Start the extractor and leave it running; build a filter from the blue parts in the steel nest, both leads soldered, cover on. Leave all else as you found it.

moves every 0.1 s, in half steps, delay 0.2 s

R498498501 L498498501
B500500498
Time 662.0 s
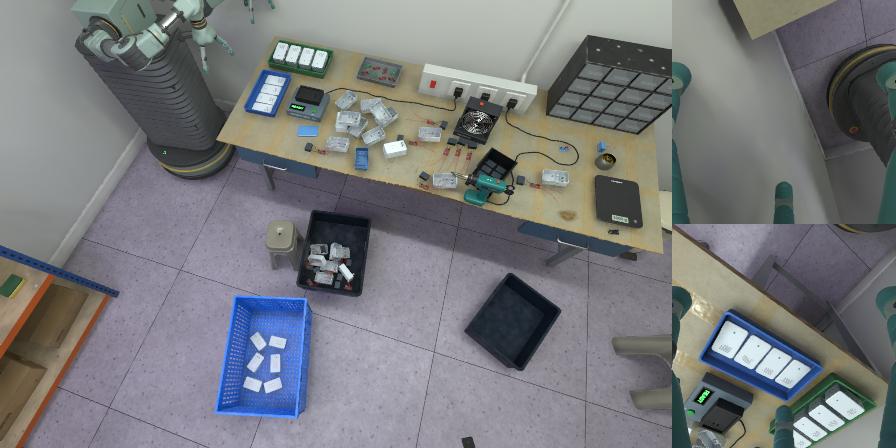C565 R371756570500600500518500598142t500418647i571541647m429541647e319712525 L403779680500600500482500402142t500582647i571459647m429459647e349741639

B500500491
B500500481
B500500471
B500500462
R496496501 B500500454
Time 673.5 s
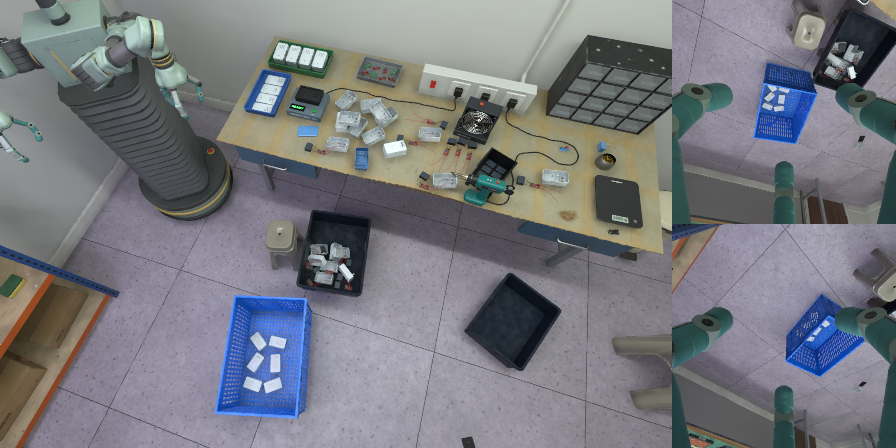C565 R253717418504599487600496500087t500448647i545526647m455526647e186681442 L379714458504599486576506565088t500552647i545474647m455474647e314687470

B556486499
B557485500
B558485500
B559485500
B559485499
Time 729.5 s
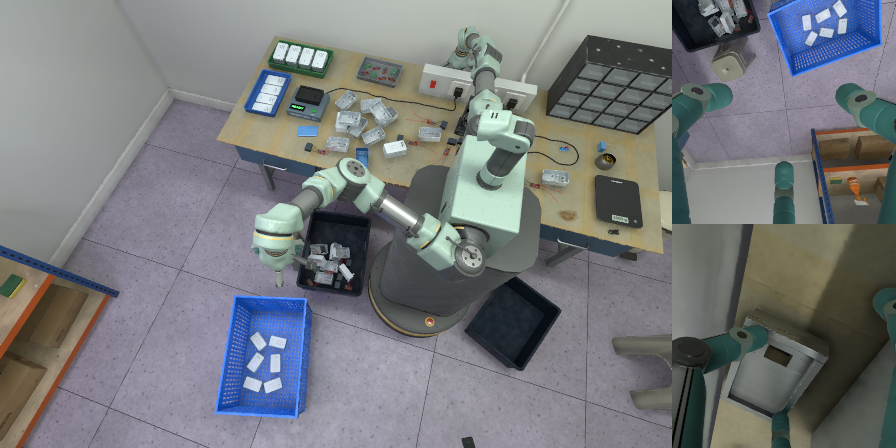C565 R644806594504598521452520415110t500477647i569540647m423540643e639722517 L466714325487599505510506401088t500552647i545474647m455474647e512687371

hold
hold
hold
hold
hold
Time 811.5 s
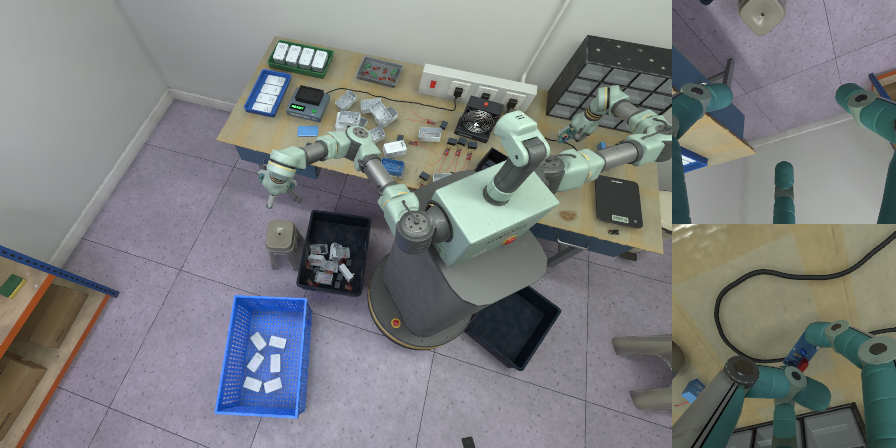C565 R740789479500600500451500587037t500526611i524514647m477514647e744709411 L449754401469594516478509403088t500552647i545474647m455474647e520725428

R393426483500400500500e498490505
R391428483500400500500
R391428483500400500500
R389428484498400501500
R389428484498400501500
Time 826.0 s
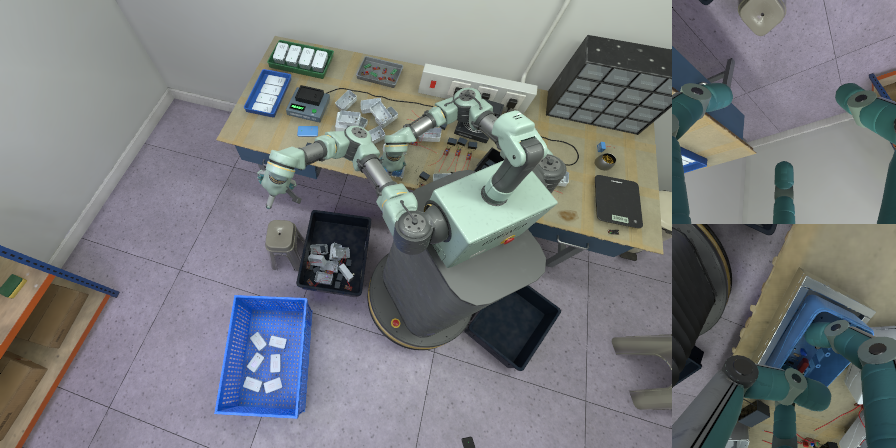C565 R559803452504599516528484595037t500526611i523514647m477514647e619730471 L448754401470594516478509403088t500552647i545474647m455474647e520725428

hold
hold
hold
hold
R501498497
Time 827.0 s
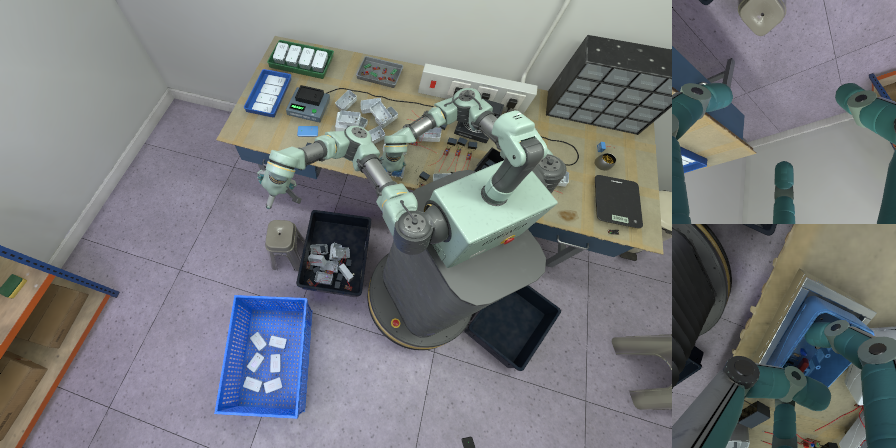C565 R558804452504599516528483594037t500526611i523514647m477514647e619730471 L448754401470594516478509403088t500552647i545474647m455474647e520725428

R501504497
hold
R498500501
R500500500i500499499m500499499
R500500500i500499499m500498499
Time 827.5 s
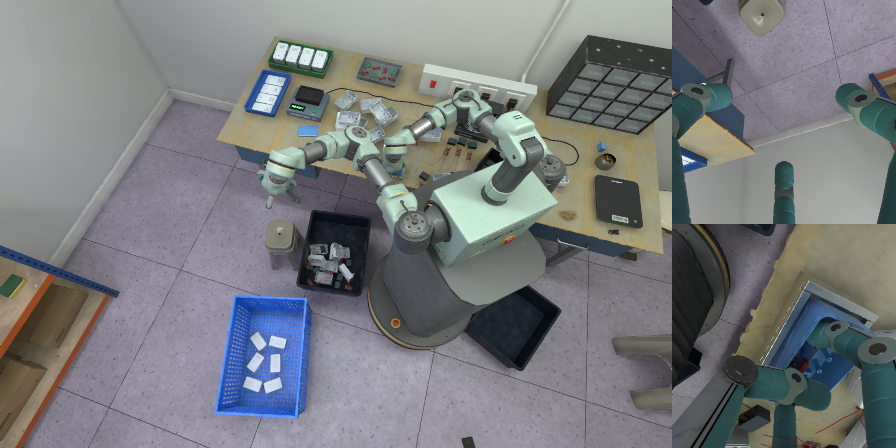C565 R558805452504599517529483594037t500526611i523514647m477514647e618731471 L448754401470594516478509403088t500552647i545474647m455474647e520725428

R499502498m500497498
Rm501497498
R501502497m503497499
Rm504498499
hold
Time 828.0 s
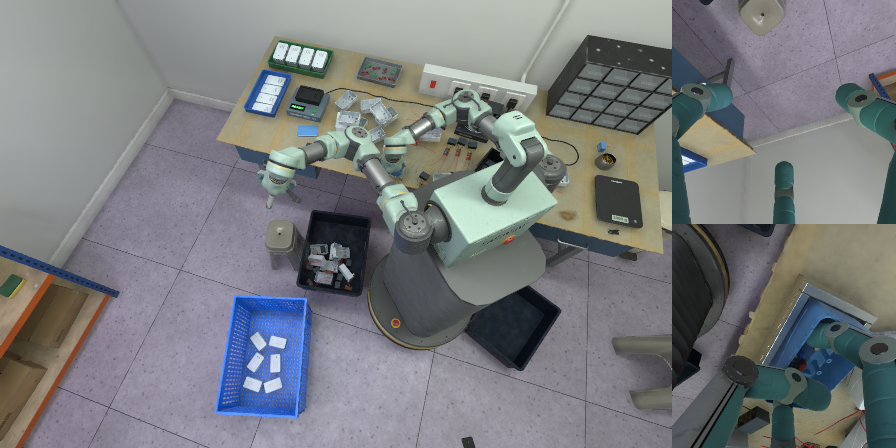C565 R558805452504598517529483594037t500526611i523513646m475513646e618731471 L448754401470594516478509403088t500552647i545474647m455474647e520725428

hold
hold
hold
hold
Ri500500501m501500500
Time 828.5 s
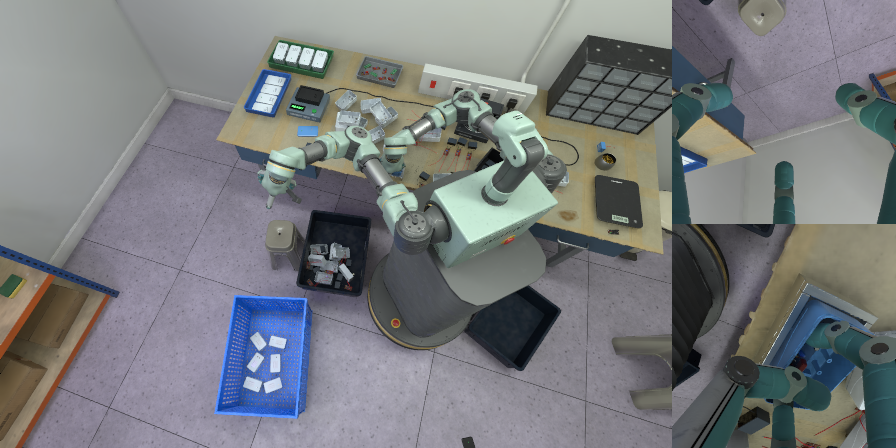C565 R558805452504598517529483594037t500526611i523513646m476513646e618731471 L448754401470594516478509403088t500552647i545474647m455474647e520725428

Rm501500500
Rm500499500
Ri501499501
Ri501498501m502498499
Ri502498501
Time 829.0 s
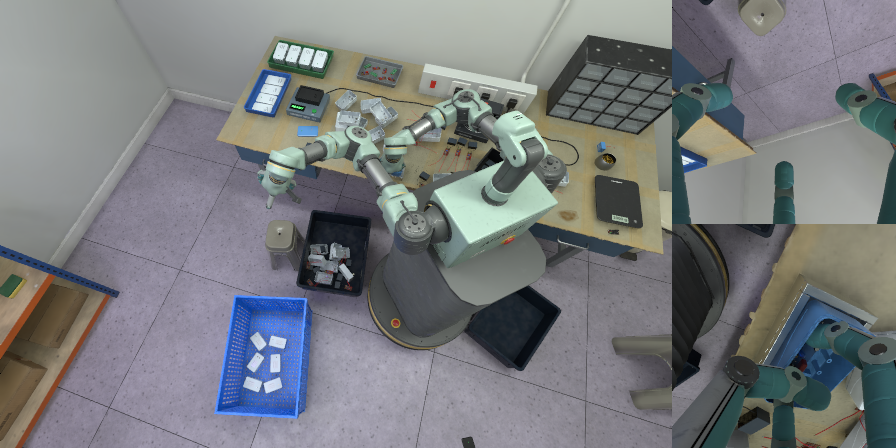C565 R558805452504598517529483594038t500526611i522514647m475514647e618731471 L448754401470594516478509403088t500552647i545474647m455474647e520725428

Ri503497501m504498498
Ri504497501
Rm505497498
Ri505498501
hold
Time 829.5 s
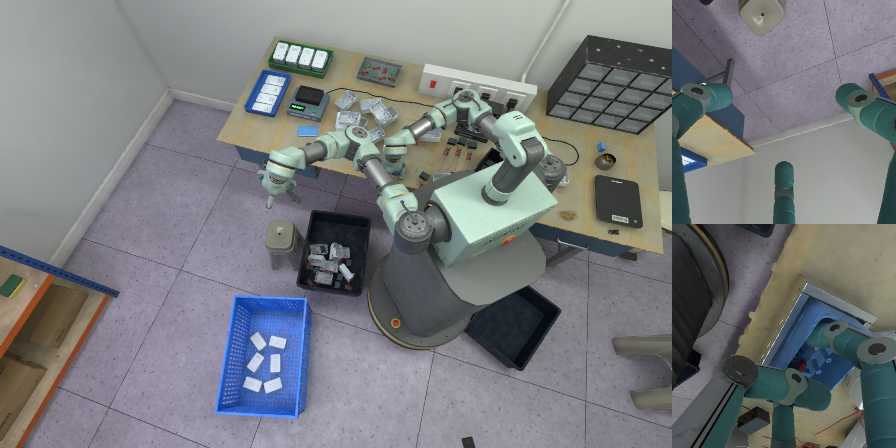C565 R558805452504598517529483594037t500526611i523512647m476513646e618731471 L448754401470594516478509403088t500552647i545474647m455474647e520725428

Ri503502500m504498499
Ri502503500m503499499
Ri501505500m502499500
Ri500506501m501499500
Ri498506501m500498500
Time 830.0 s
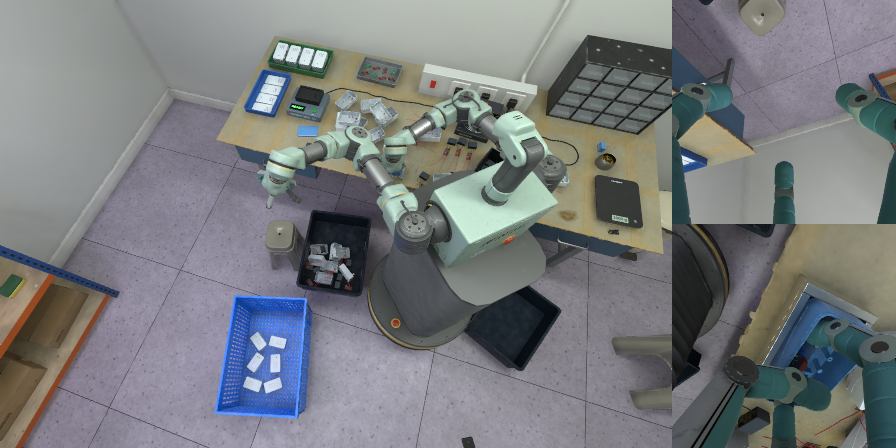C565 R558805452504598517529483594037t500526611i524513646m477513646e618731471 L448754401470594516478509403088t500552647i545474647m455474647e520725428

R502500499500500500500i498504502m499498501
R502498499
R504494499
R504488499i500491497m501500498
R504482499i500486495
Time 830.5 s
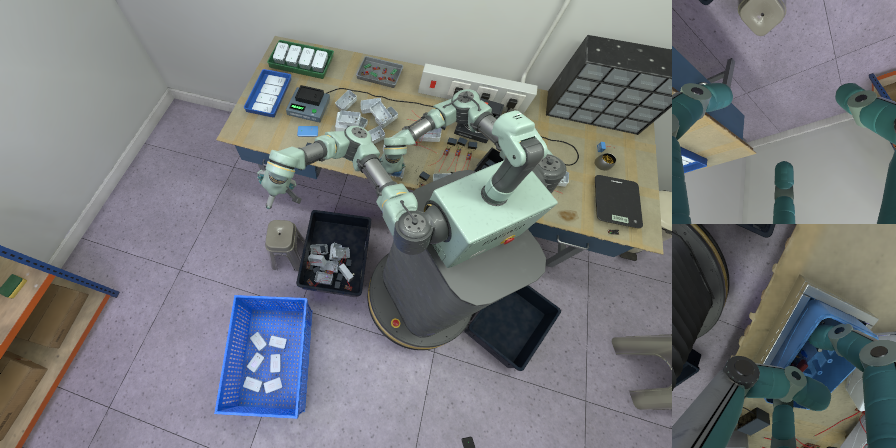C565 R558805452504598517528483594039t500526611i523518648m475513647e618731471 L448754401470594516478509403088t500552647i545474647m455474647e520725428

R502476499i501485494m502500497
R502474499i499491495e498492501
R501474497i498499498
R502480499i497510503m500500501
R502486499i496519505m499500502
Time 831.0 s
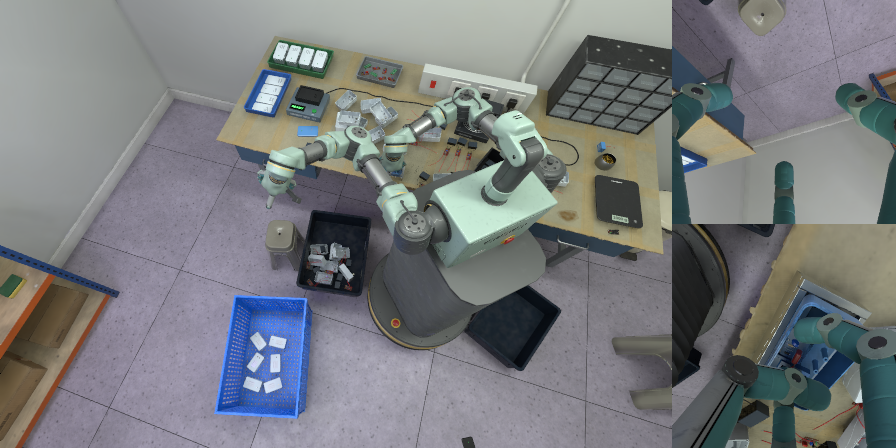C565 R558802452504598517529483594034t500526611i523503642m477513644e618729471 L448754401470594516478509403088t500552647i545474647m455474647e520725428

Ri495519504
R504494499i500508503m499500501
Ri503496501m499501501
Ri504491500
Ri502493499
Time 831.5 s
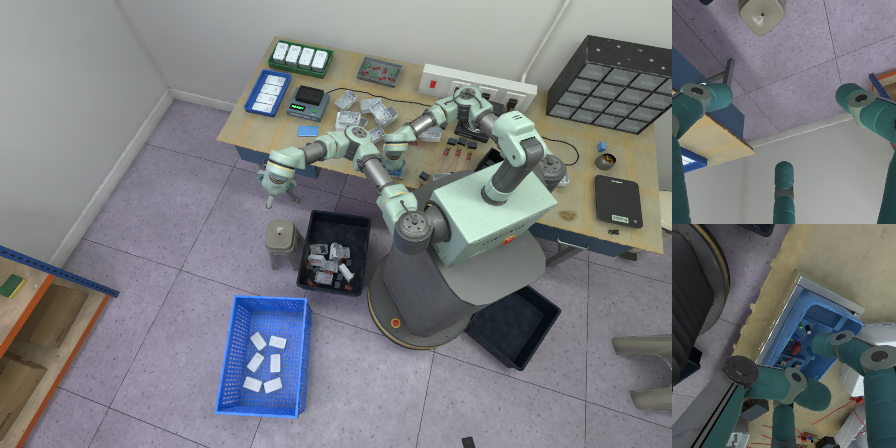C565 R558800452504598517528483594039t500526611i521521648m476513646e618728471 L448754401470594516478509403088t500552647i545474647m455474647e520725428

Ri501496499
hold
Rt500489515i495496500m507496500
R501492502t500453535i502501500m500501500
R500486506496500501500t500442533i510505500m492505500
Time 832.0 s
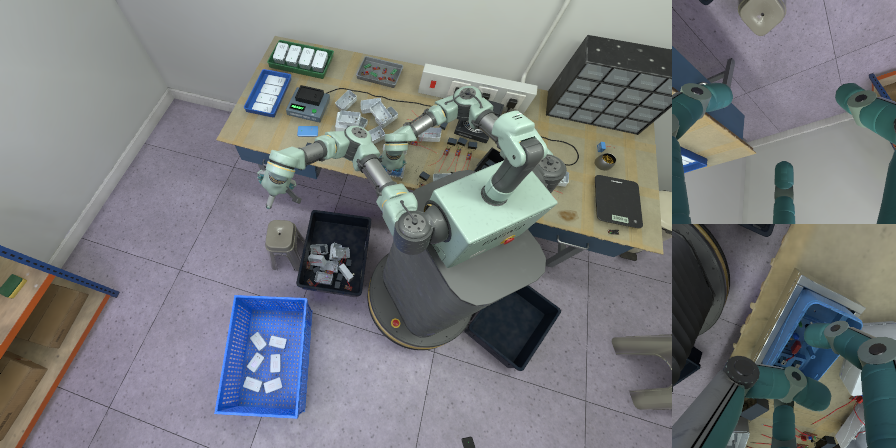C565 R558800452504598517528483594037t500526611i523513647m476514647e618728471 L448754401470594516478509403088t500552647i545474647m455474647e520725428

R499474513490500502500t500448519i518510500m482510500
R497464520484500504500t500460505i523513500m478513500
R495456527479500506500t500470500i521512499m479512499
R496454529479500506500i514508499m486508499
R497460527481500505500t500491499
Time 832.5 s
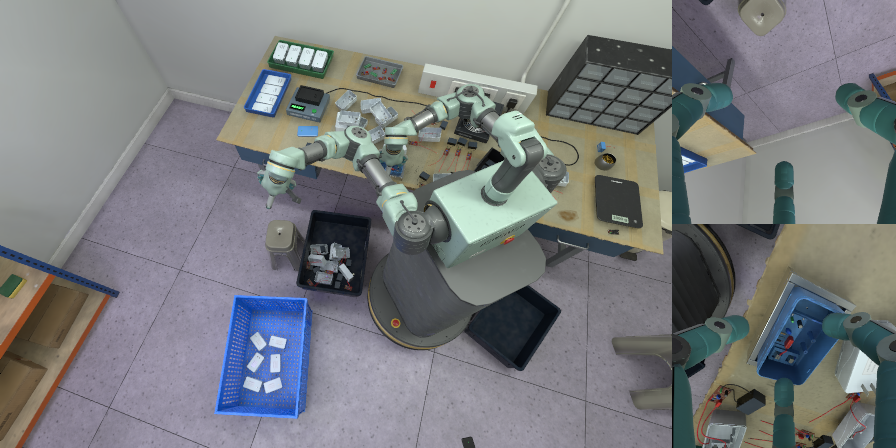C565 R557796455502599510529490595083t500451647i543525647m457525647e621726473 L448754401470594516478509403088t500552647i545474647m455474647e520725428

R498468518484500504500
R500480511
hold
hold
hold
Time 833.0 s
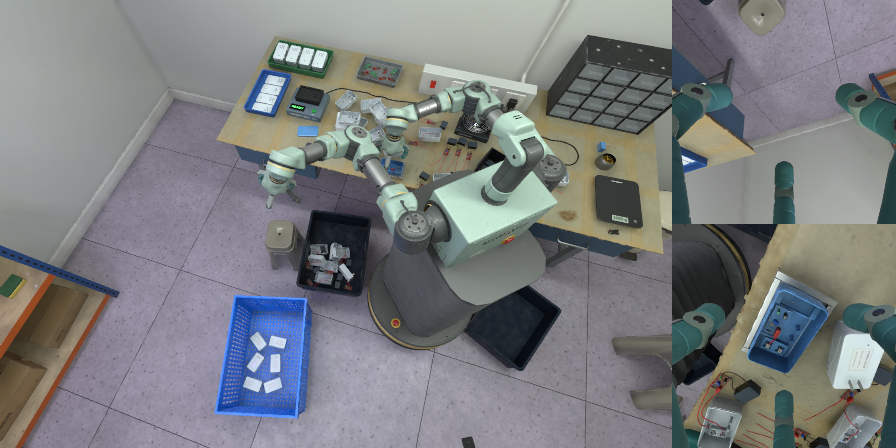C565 R556790459500600500529500596099t500442646i550529646m450529646e625724474 L448754401470594516478509403088t500552647i545474647m455474647e520725428

hold
hold
hold
hold
hold
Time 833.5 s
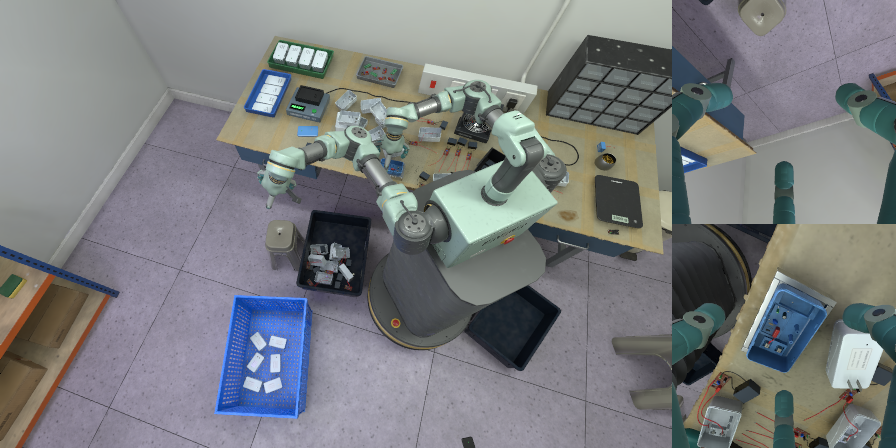C565 R556790459500600500529500596099t500442646i550529646m450529646e625724474 L448754401470594516478509403088t500552647i545474647m455474647e520725428

hold
hold
hold
hold
hold
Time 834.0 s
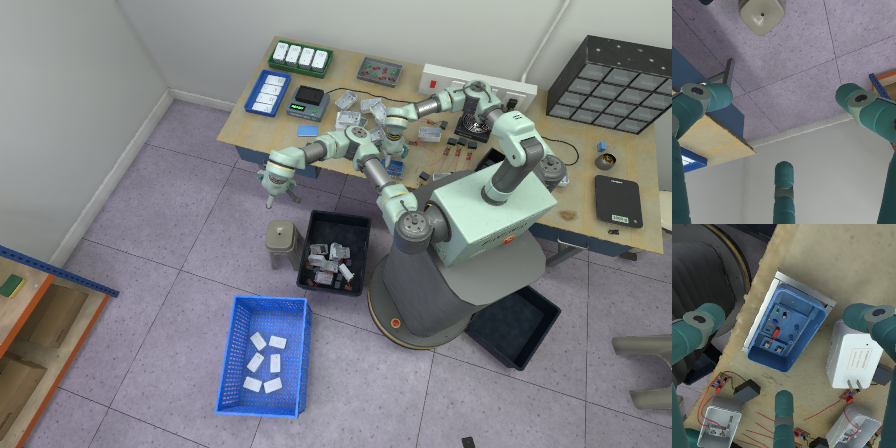C565 R556790459500600500529500596099t500442646i550529646m450529646e625724474 L448754401470594516478509403088t500552647i545474647m455474647e520725428

hold
hold
hold
hold
hold
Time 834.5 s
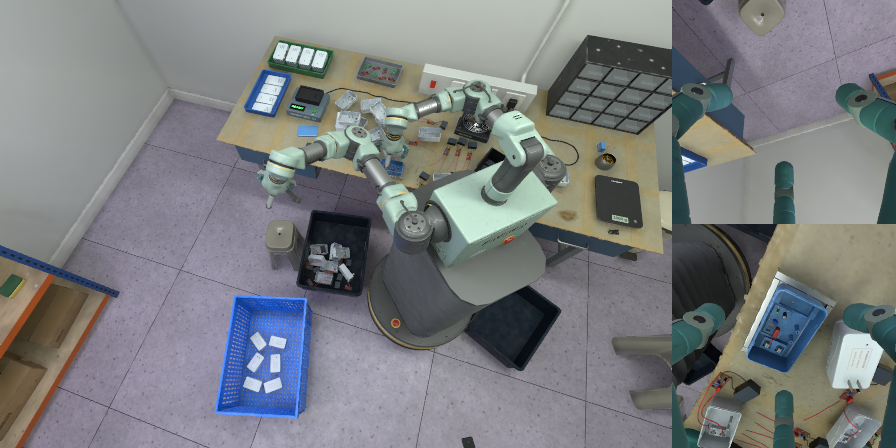C565 R556790459500600500529500596099t500442646i550529646m450529646e625724474 L448754401470594516478509403088t500552647i545474647m455474647e520725428

hold
hold
hold
hold
hold
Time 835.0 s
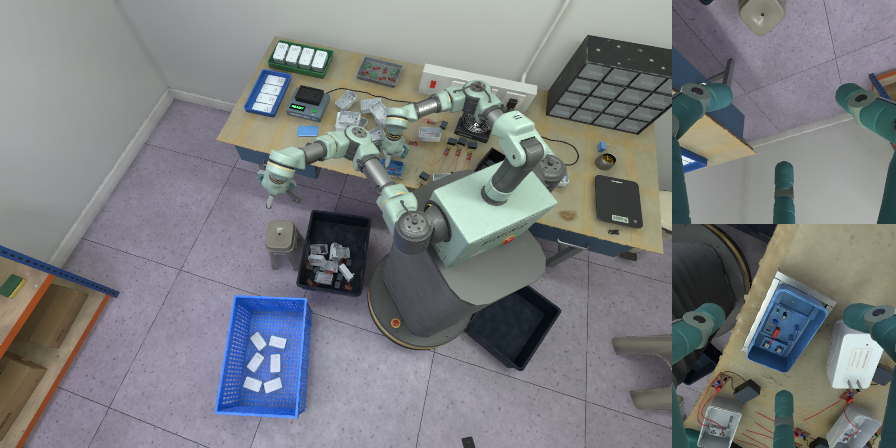C565 R556790459500600500529500596099t500442646i550529646m450529646e625724474 L448754401470594516478509403088t500552647i545474647m455474647e520725428

hold
hold
hold
hold
hold
